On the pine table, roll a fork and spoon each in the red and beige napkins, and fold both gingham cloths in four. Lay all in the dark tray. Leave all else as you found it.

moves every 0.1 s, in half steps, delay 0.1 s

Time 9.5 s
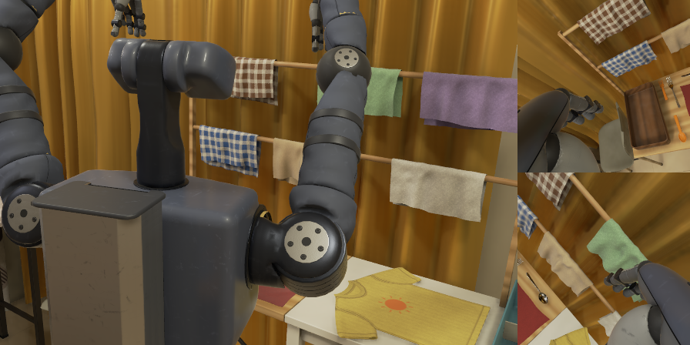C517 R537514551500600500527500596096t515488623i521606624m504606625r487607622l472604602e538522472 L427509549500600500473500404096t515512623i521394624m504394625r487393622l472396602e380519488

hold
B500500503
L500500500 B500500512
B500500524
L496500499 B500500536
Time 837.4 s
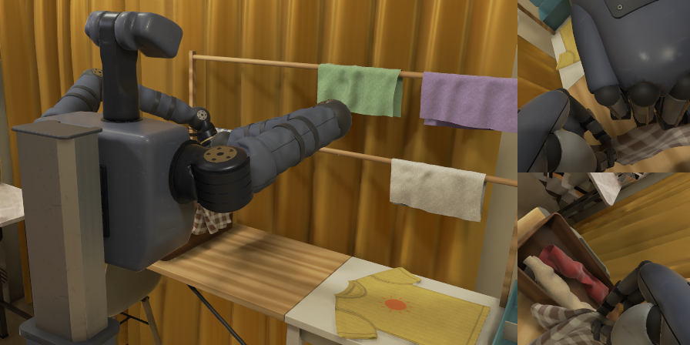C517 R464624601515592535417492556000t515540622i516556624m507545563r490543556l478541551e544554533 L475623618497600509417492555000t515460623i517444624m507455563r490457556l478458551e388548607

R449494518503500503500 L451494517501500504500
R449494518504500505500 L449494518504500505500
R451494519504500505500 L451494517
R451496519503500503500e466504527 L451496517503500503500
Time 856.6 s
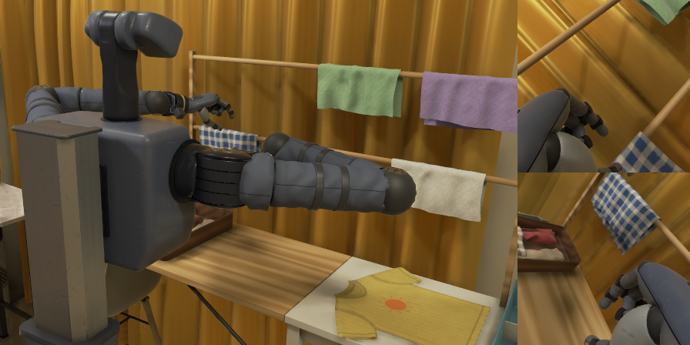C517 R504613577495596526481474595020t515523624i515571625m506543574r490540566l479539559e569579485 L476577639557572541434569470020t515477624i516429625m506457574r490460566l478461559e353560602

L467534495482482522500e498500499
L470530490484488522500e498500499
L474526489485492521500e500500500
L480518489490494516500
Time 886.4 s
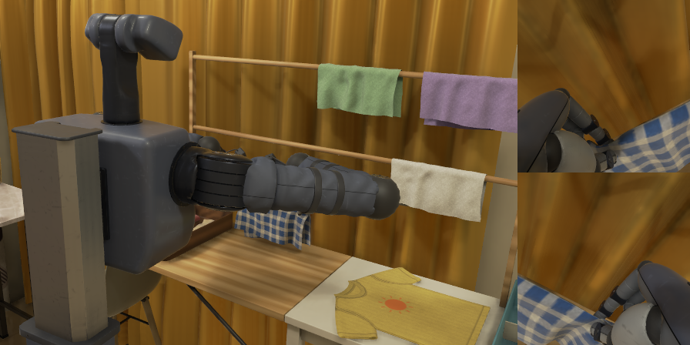C517 R537634603490597523555486582000t514538624i516552626m507545563r490543556l478542551e565587499 L497634630525597500445514418000t513462624i518448626m507455563r490457556l478459551e391579610

hold
hold
hold
hold
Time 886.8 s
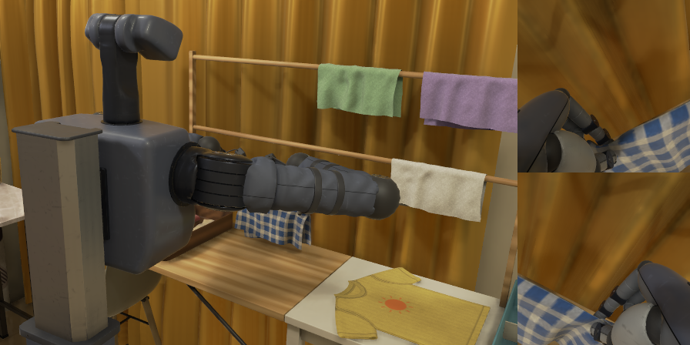C517 R537634603490597523555486582000t514538624i517552626m507545563r490543556l478542551e565587499 L497634630525597500445514418000t513462624i518448626m507455563r490457556l478459551e391579610

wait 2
R497504497 L499504496
R494510493 L496510493502500499500
R493516490503502497500 L493516490503500497500
R490520486 L492520486503500497500
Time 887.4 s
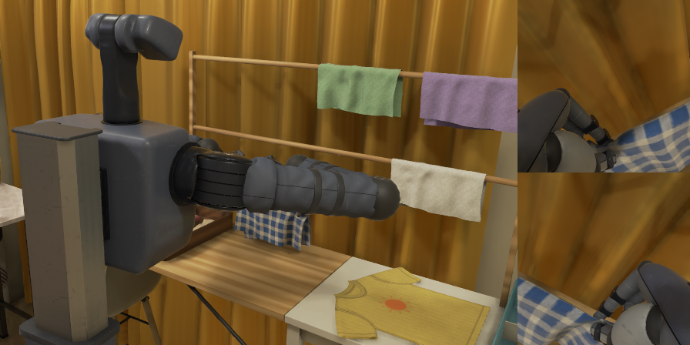C517 R537635602491597524555485582000t514538624i517552626m507545563r490543556l478542551e565588499 L496636629525597501445515418000t513462624i518448626m507455563r490457556l478459551e390580610

R487522485503500497500 L490520482505500496500
R488520483505500496500 L488518481505500496500
R487516483505500496500 L488514483505500496500
R487510483505500496500 L488512483505500496500
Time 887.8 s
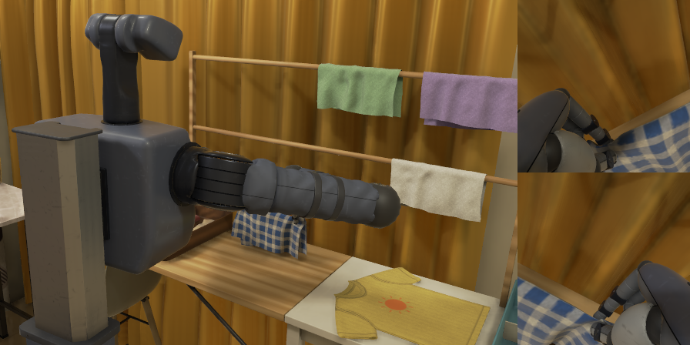C517 R534640599494596527555481581000t514538624i517552626m507545563r490543556l478542551e565591496 L494640626528596504446519418000t513462624i518448626m507455563r490457556l478459551e387584610

R488510481507500496500 L488510481505500496500
R488508481507500496500 L486510481507500496500
R485508479507500496500e502504487 L486510481507500496500e484510496
R485508479507500496500 L485508479507500496500e489508497
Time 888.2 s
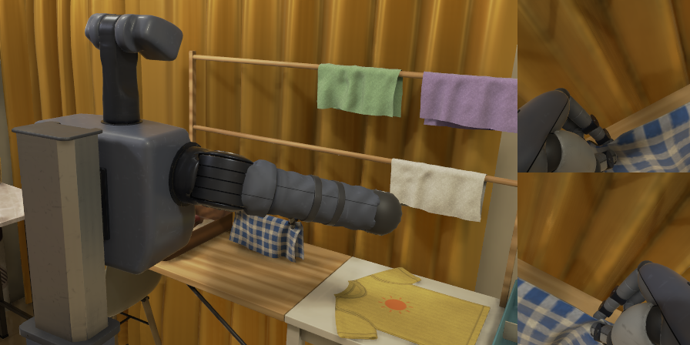C517 R532642595497595532554475580000t514538624i517552626m507545563r490543556l478542551e566594493 L491642622531595509446525420000t513462624i518448626m507455563r490457556l478459551e384588609

R485510479507498496500 L487510479507500496500
R487512479507500496500 L487512479507500496500
R487512479507500496500 L485512479507500496500
R486514481507500496500 L485514479507500496500
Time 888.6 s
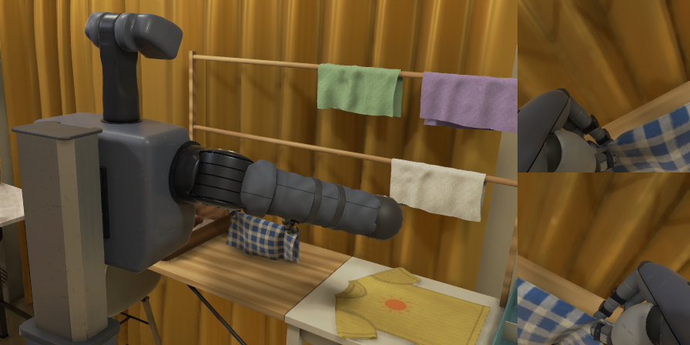C517 R529644590500593537553469579000t514538624i517552626m507545563r490543556l478542551e566595490 L488644617534593514447531421000t513462624i518448626m507455563r490457556l478459551e382590609

R485516479507500494500 L487514479507500494500
R485516479507500494500 L485516479507500494500
R486516481507500496500 L485518479507500496500
R486518481507500496500 L488518481507500496500e492518494
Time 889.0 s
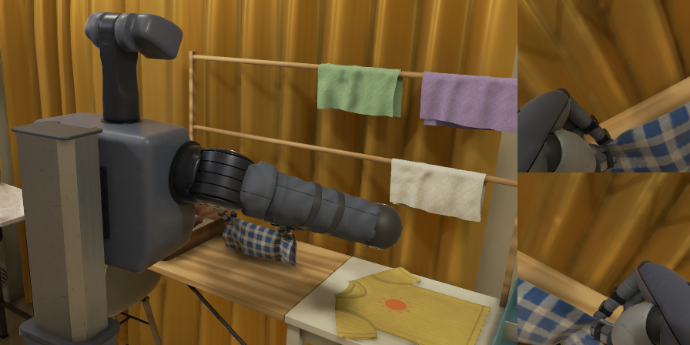C517 R526647586503591542552462577000t514538624i517552626m507545563r490543556l478542551e565599487 L485648613538591519449538423000t513462624i518448626m507455563r490457556l478459551e378596607

R488518481509500495500 L488518483509500495500e492518494
R488518481508500493500 L488518481509500495500e491522492
R488520481507500494500 L488518481507500494500e491522492
R487520483507500496500 L487520483507500494500
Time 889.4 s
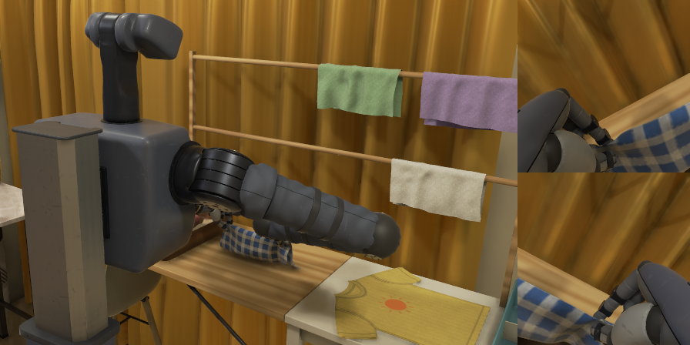C517 R523651582507588547550456575000t514538624i517552626m507545563r490543556l478542551e564603485 L483652609541588525450544426000t513462624i518448626m507455563r490457556l478459551e377600606

R488520483507500496500 L487522483507500496500
R488522483507500496500 L488522483507500496500
R489522485509500495500 L491520484508500493500
R489522485509500495500e493516496 L489520485508500493500
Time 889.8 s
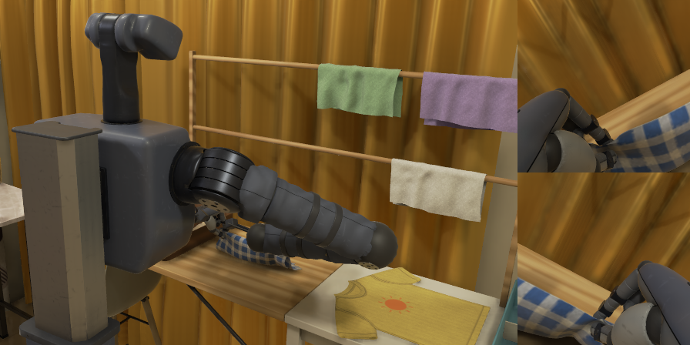C517 R521656579510585552548450572000t514538624i517552626m507545563r490543556l478542551e562607483 L480656605545585529452550428000t513462624i518448626m507455563r490457556l478459551e375606603

R489522485507500494500e493514498 L489522485507500496500
R489520485507500494500e493516496 L489522485507500496500
R491520484507500496500 L491522484507500496500
R491522484507500496500 L489522485507500496500
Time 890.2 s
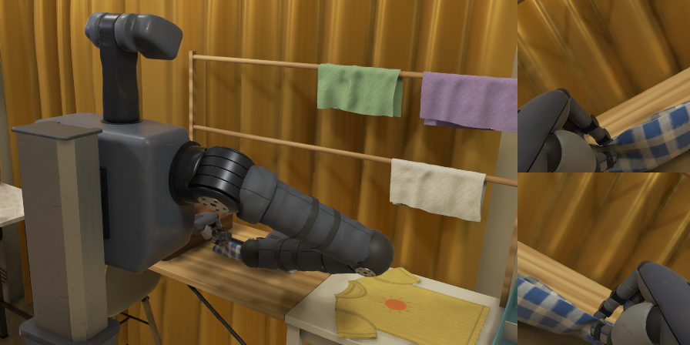C517 R518660575513581557546444569000t514538624i517552626m507545563r490543556l478542551e561611482 L478661602548581534454556431000t513462624i518448626m507455563r490457556l478459551e373611601

R490522486507500496500 L490522486507500496500
R490520486507500496500 L490520486507500494500
R492518486507500496500 L492518486507500494500
R492516486505500496500 L492516486505500496500e503510495
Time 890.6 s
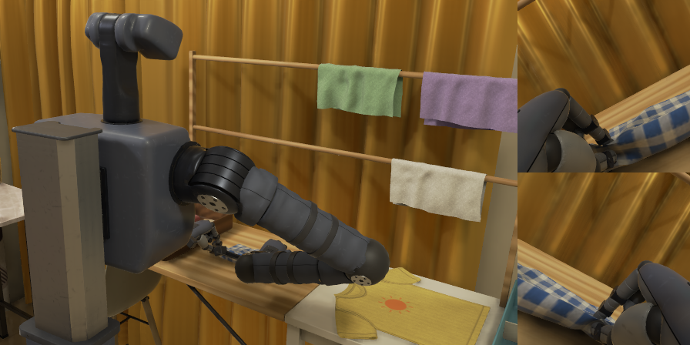C517 R516665572516577562544439565000t514538624i517552626m507545563r490543556l478542551e558615480 L476665599551577538456561434000t513462624i518448626m507455563r490457556l478459551e372615598

R490514488503500497500 L492512488504500499500
R493510490 L493510490504500499500
R495508489502500499500 L493510490
R495506491 L495506491
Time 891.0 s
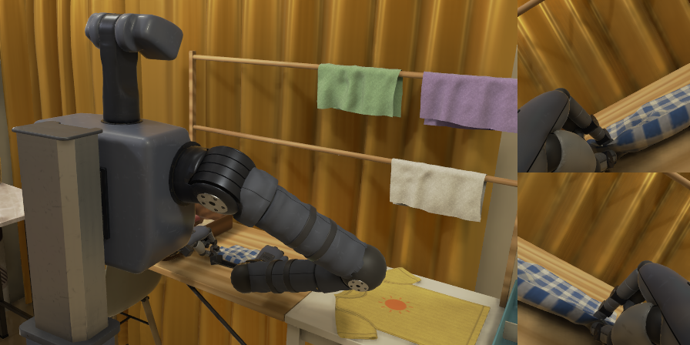C517 R515667570517575563543436564000t514538624i517552626m507545563r490543556l478542551e557618479 L474668596552575541457564436000t513462624i518448626m507455563r490457556l478459551e372618597

hold
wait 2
Lt503489496i501513495m500500501
L501498502t502498498i499503498m500501505r500501502l500501501
L501496504t502507500i498491499m500501509r500502507l501502506
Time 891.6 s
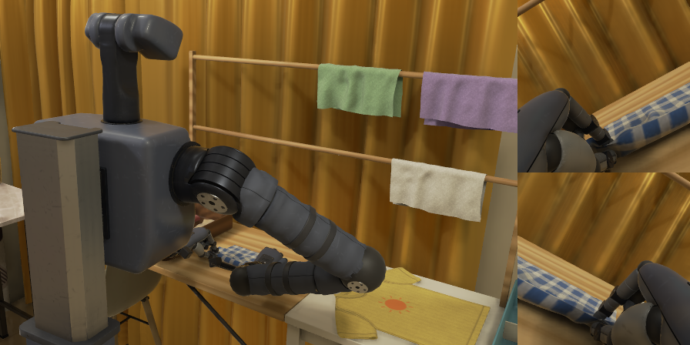C517 R514668569517575564543436564000t514538624i517552626m507545563r490543556l478542551e557619479 L474668596552575541457564436000t513462624i518448626m507455563r490457556l478459551e372618596

L502496506t502510501i498487500m500499508r500502509l501502508
L504496505t502511501i498485499m500500506
L503496503t500506500i499492500r500500504
L502496501
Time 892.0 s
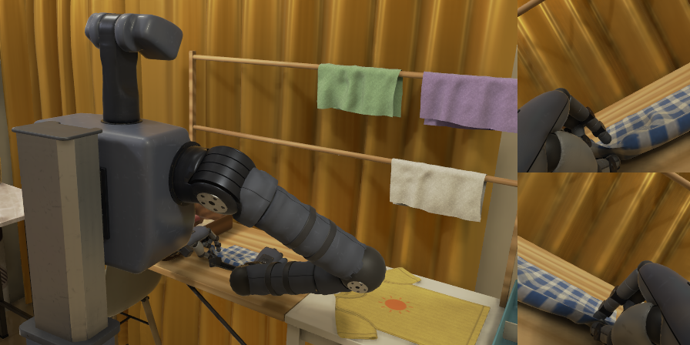C517 R514668569517575564543436564000t514538624i517552626m507545563r490543556l478542551e557619479 L475668597552575541457564436009t515470624i516437625m507455572r490460564l479461558e372618596

Lt500502501m500500501
L497498497t500501500
L493498492
L489500485
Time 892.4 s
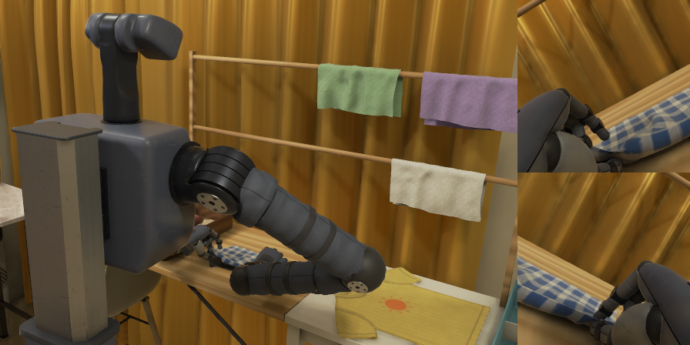C517 R514668569517575564543436564000t514538624i517552626m507545563r490543556l478542551e557619479 L475667597552575541457564436013t515473625i515434625m507456574r490460566l479461559e372618596

L486500481
L487498485
L491498490t500503500i500497500
L496492495498502501500
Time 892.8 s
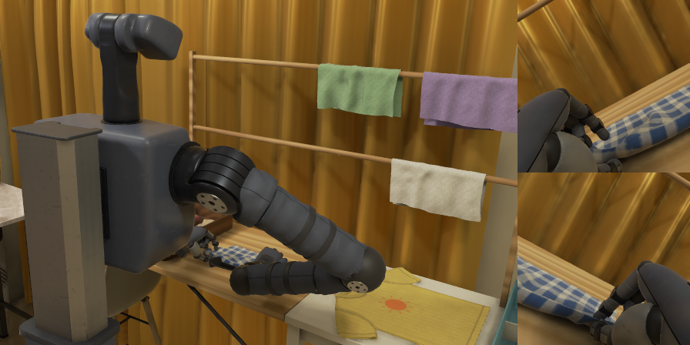C517 R514668569517575564543436564000t514538624i517552626m507545563r490543556l478542551e557619479 L472667593552575541457564436013t515473624i515434625m507456574r490460566l479461559e370619595

L498480499497502503500e497482511
L499468502493504506500
L501462502492508509500
L501464502493510511500
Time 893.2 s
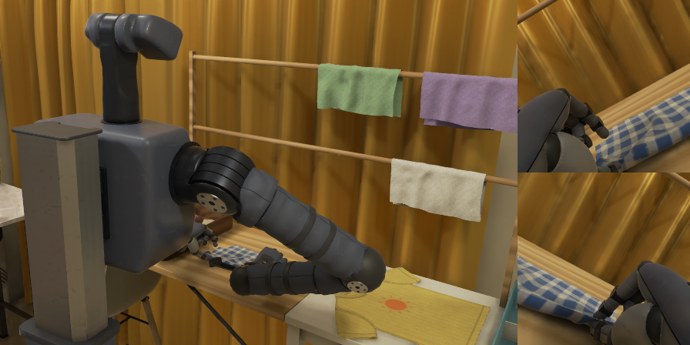C517 R514668569517575564543436564000t514538624i517552626m507545563r490543556l478542551e557619479 L471663593551578537454561435017t515476624i515431625m507456574r490460566l479461559e369615597

L499470502493510511500t500501500i500499500
L501480504493512511500
L504488505495512510500
L504490505494512508500
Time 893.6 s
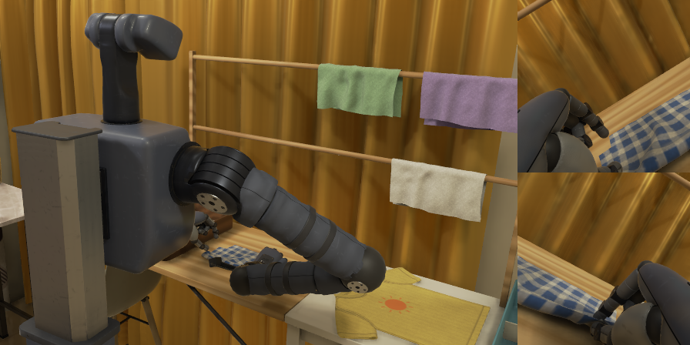C517 R514668569517575564543436564000t514538624i517552626m507545563r490543556l478542551e557619479 L471657593547583529444553436018t515476624i515430625m507456574r490460566l479461559e366608601

L505492509494514508500e493464512
L505492511497516509500e496460514
L508492512497518509500e496458514
L508494514497520509500
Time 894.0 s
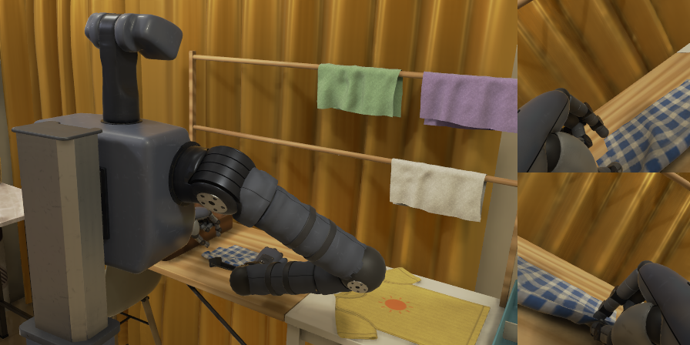C517 R514668569517575564543436564000t514538624i517552626m507545563r490543556l478542551e557619479 L472655594544587521434547441019t515476624i515430625m507456574r490460566l479461559e365600603

L508496514497518509500
L505498509497510505500
L502498501499504502500
hold
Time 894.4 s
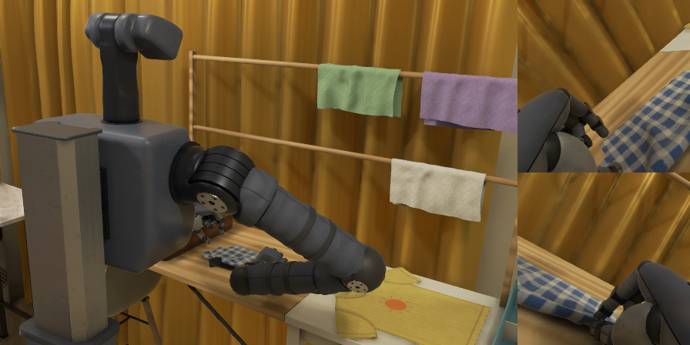C517 R514668569517575564543436564000t514538624i517552626m507545563r490543556l478542551e557619479 L474654597541590514425542448019t515476624i515430625m507456574r490460566l479461559e365593605

hold
L504498507499510504500
L510498514498518507500
L512496519498522509500
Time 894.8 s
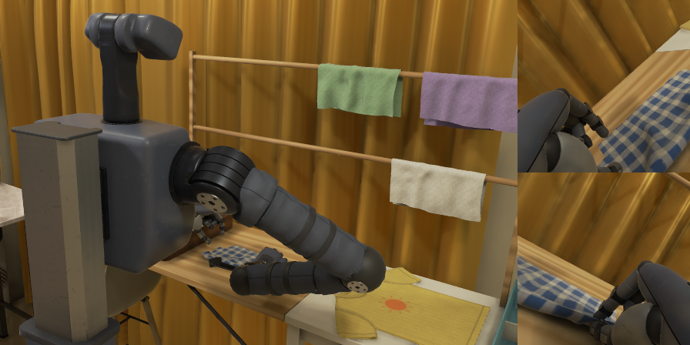C517 R514668569517575564543436564000t514538624i517552626m507545563r490543556l478542551e557619479 L474654597539591512422540451019t515476624i515430625m507456574r490460566l479461559e365591606

L513496517499522511500
L513496517498522509500
L512496517500524508500
L512496517500524508500
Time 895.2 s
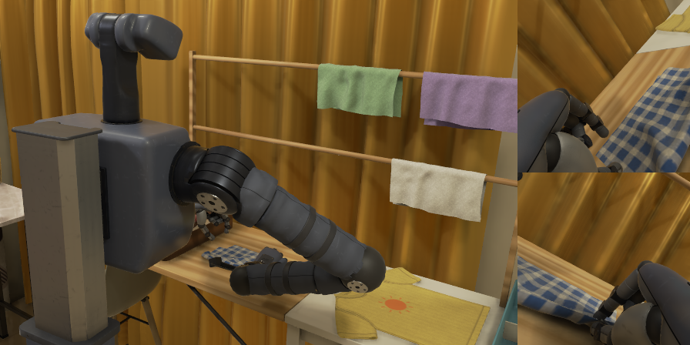C517 R514668569517575564543436564000t514538624i517552626m507545563r490543556l478542551e557619479 L477654601534594505413534465019t515476624i515430625m507456574r490460566l479461559e368583608

L511496515500522508500
L513498515500522508500
L512498513500522508500
L510500514501522510500
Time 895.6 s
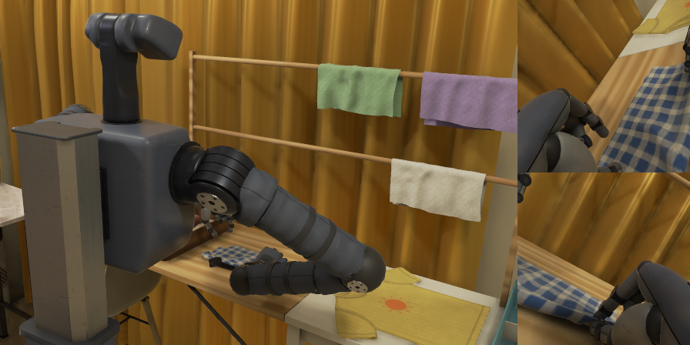C517 R514668569517575564543436564000t514538624i517552626m507545563r490543556l478542551e557619479 L479653604529596500406528481019t515476624i515430625m507456574r490460566l479461559e375572610

L510502514501522510500
L512504513502524508500
L515506514502526508500
L515510514503528510500
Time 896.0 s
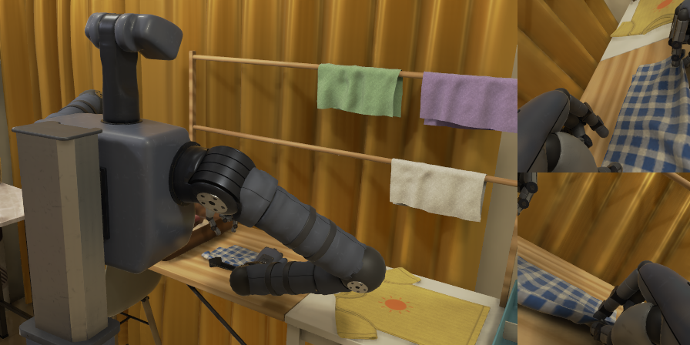C517 R514668569517575564543436564000t514538624i517552626m507545563r490543556l478542551e557619479 L482654607522597496402522499019t515476624i515430625m507456574r490460566l479461559e386562610

L517510514503530510500
L516512512502530508500
L516512512504528507500e544508495
L514514512504528507500e537520497
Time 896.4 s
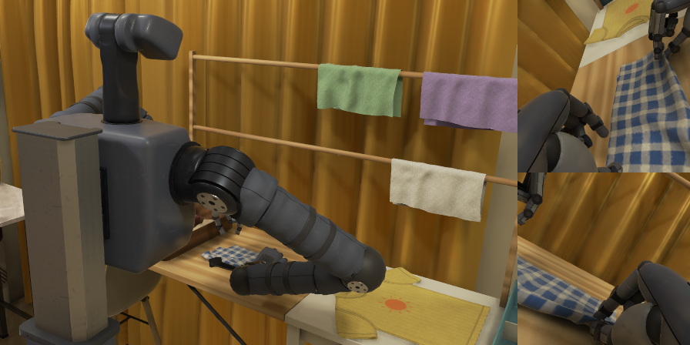C517 R514668569517575564543436564000t514538624i517552626m507545563r490543556l478542551e557619479 L485656610514599494403515521019t515476624i515430625m507456574r490460566l479461559e399558608

L514514512504528507500e534522496
L514516511504526507500e534526496
R500500500 L516514510504524505500e528528496
L513512509504522505500e524530497
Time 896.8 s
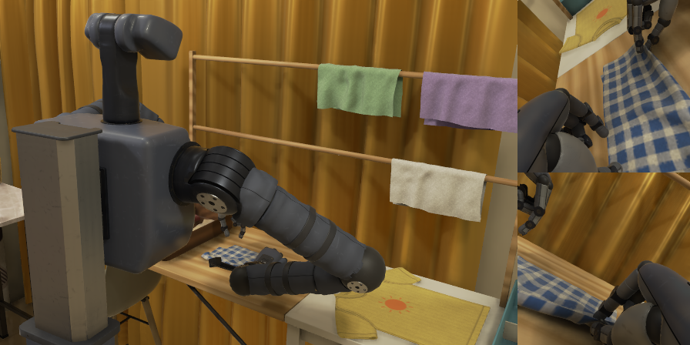C517 R514668569517575564543436564000t514538624i517552626m507545563r490543556l478542551e557619479 L488659613508600495409509541019t515476624i515430625m507456574r490460566l479461559e407563607

L511512507506520505500e518532499
L508510506505518503500e514526498
L507508504502514501500e516522497
L506506505501510502500e508520498
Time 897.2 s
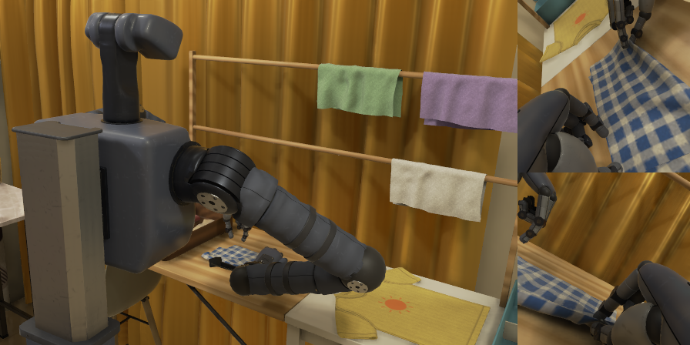C517 R514668569517575564543436564000t514538624i517552626m507545563r490543556l478542551e556619479 L490662615504600497417505556019t515476624i515430625m507456574r490460566l479461559e412570607

L503502503
L501502502502502499500
Ri502486495
L500500500500500500500
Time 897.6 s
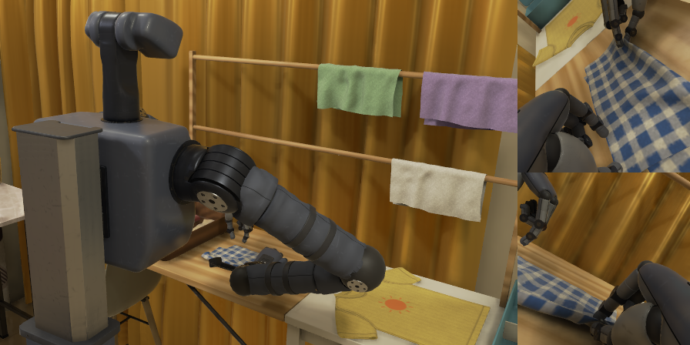C517 R514668569517575564543436564000t514538624i517552626m507545563r490543556l478542551e556618479 L491663615503600498420504560019t515476624i515430625m507456574r490460566l479461559e413572606

hold
hold
L501504498
L501510498e499512502
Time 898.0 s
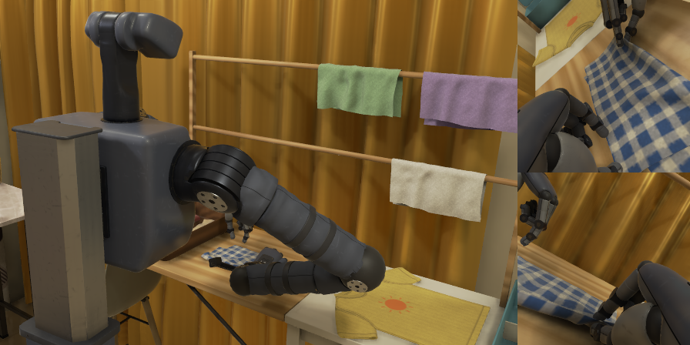C517 R514668569517575564543436564000t514538624i517551626m507545563r490543556l478542551e556618479 L491663616503600498420504560019t515476624i515430625m507456574r490460566l479461559e413573606

L502516499e498522501
L502522501e502526499
L504522499e504526499
L504522499e506526498
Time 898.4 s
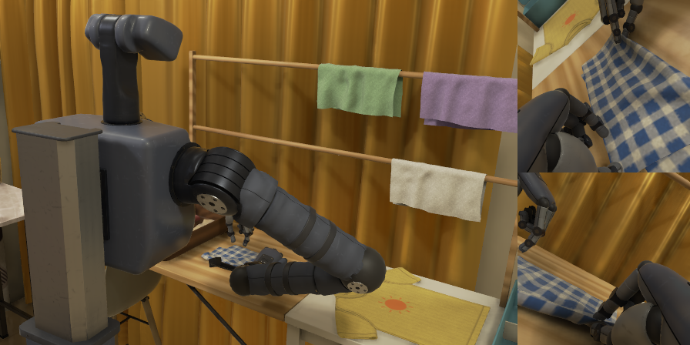C517 R514668569517575564543436564000t514538624i517551626m507545563r490543556l478542551e557619479 L492666615503600498420504560019t515476624i515430625m507456574r490460566l479461559e413577606

L504518499e499524498
L502512499
L500508500
Lt500494499i500505499m500501499r500500499
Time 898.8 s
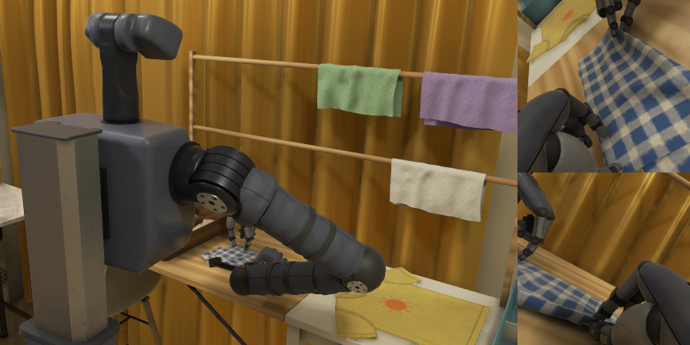C517 R514668569517575564543436564000t514538624i517551626m507545563r490543556l478542551e556619479 L493670615503600498420504560019t515477624i515430625m507456574r490460566l479461559e413581606

Lt501489498i501509498m500500497r500500497l500500497
Lt501487498i501511498l501500497
Lm500500497r500500497
Lt501494499i501505499m500500497r500500497l501499498
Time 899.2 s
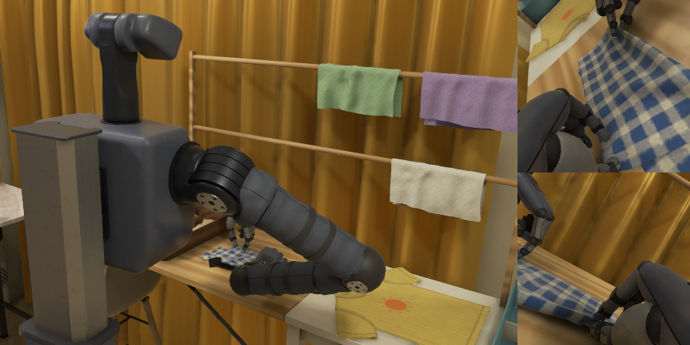C517 R514668569517575564543436564000t514538624i517551626m507545563r490543556l478542551e556619479 L493670615503600498420503560007t515469622i516438623m507456572r490460564l479461557e413581606

L501504498t500499500i500502500m500500497l500500498
L503504497t500498500i500503500m500500497r500500497l500500498e498514501
L505504494t500500501i500500501m500500497r500500497l500500498e498514501
Lt500496500i500503500m500500497l500499498e498510501
